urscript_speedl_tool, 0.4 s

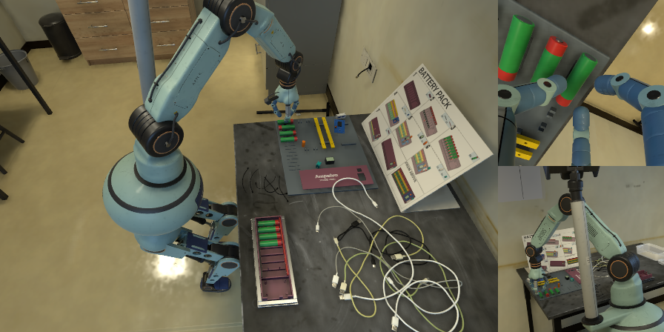R 109 837 952, -1 100 0, -6 0 100, 32, tips 0 -24 146, 21 12 146, -21 12 147. Base. Camera 880, -4 77 64, 100 5 0

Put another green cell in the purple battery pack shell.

speedl(in_tool([-0.002, -0.001, 0.044, 0.00, 0.00, 0.00]), a=5)
rq_move(197)
set_thumb([0.000, 0.000, 0.000])
set_index([0.000, 0.000, 0.000])
set_middle([0.000, 0.000, 0.000])
set_base([0.000, 0.000, 0.000])
